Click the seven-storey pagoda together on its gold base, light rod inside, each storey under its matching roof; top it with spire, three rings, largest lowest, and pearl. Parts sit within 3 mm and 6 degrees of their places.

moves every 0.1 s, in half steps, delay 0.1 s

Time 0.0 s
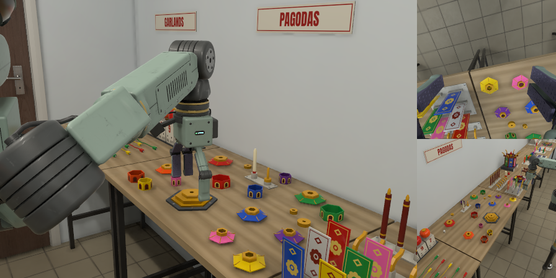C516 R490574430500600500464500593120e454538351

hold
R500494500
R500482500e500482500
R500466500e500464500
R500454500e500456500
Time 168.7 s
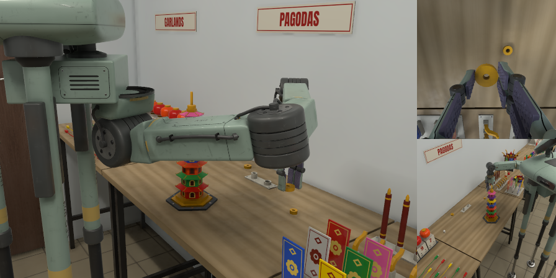C516 R550596498501600500583499555035e527542410

R436424532e505462522
R436424532
R436424532
R434424533
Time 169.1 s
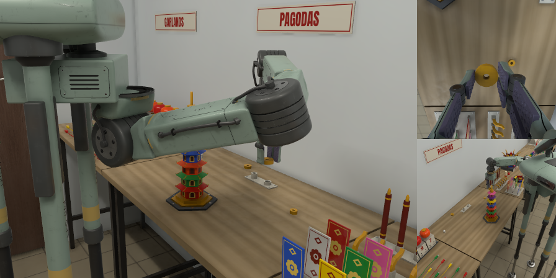C516 R536579504501600500583499555035e527533414

R436426532
R436426532
R437426531
R436424532
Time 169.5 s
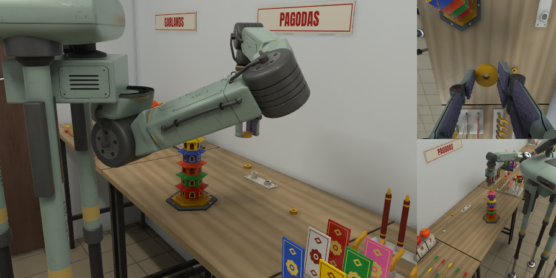C516 R521562511501600500583499555035e527522422

R436426532
R436424532e506472555
R436426532e507476559
R432430534e505474567
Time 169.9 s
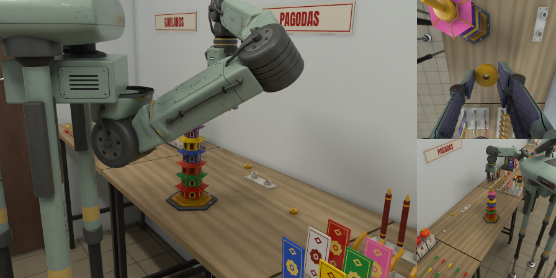C516 R505543519500600501583499555035e526510435

R429436533e502474571
R429454533e500478567
R434474533e503488568
R448490526e504496552
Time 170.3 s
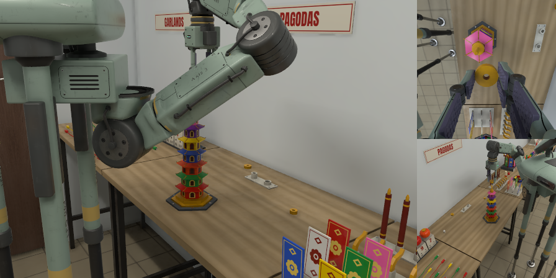C516 R491533525501600500583499555035e525506447

R468500516
R486504507
hold
hold
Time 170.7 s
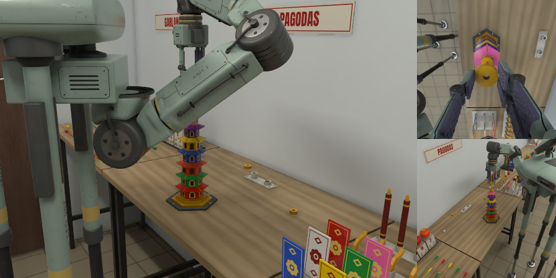C516 R485533528500600500583500555035e525504454

hold
R501506502e508510507
R502514504e513518513
R502520504e516524514
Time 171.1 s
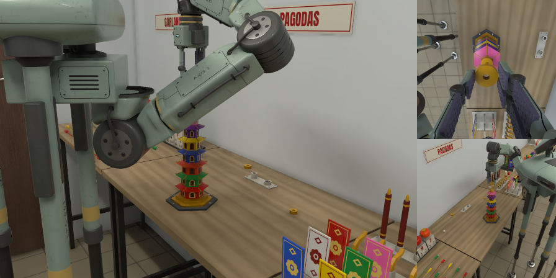C516 R485535528500600500583500555035e527507455

R501520502e515524512
R500522500
R500528500
R500534500
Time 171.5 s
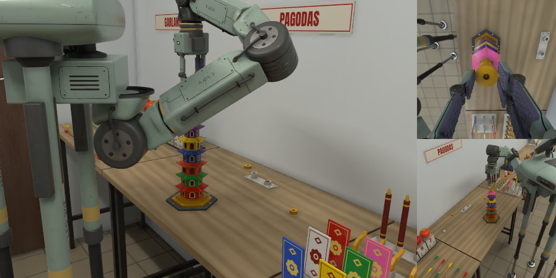C516 R485539529500600500583500555035e529510457

R500536500
R500528500
R500520500
R500510500
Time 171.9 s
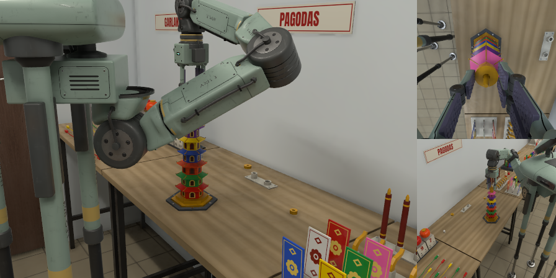C516 R485546529500600500583500555035e531513456

hold
hold
R500500500
R500498500498500501511
hold
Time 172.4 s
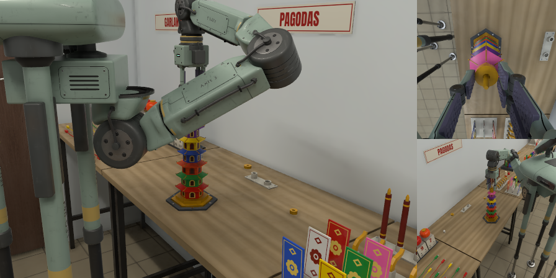C516 R485546529500600500583500555035e531513456

hold
hold
hold
hold
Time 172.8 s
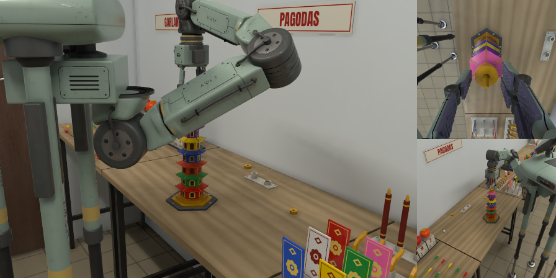C516 R485546529500600499583501555046e531513456

R500498500
R500486500
R500472500500500500496
R501456502
R507450510
